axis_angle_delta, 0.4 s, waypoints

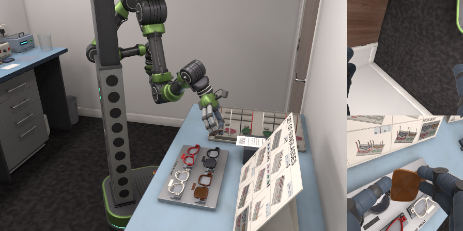R 169 -777 1082, -5 -76 -65, -76 -39 52, 33, tips 0 -26 145, 12 24 146, -12 25 147. L 235 192 919, 51 -16 -84, -82 20 -54, 126, tips 0 75 145, 12 -74 147, -12 -74 147. Base. Camera -292 -1709 1652, 27 85 -44, 95 -31 -2

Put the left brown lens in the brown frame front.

right position: -4.8 -4.9 -5.4; rotation: 0.57 -0.40 -0.71 40.1; gripper: 1.8; thumb: 0.0 0.4 -0.1; index: 0.0 -0.1 -0.1; middle: 0.0 -0.4 -0.2
left position: 0.0 0.0 0.0; rotation: 0.33 0.91 0.24 0.1
base: 0.0 0.0 0.0
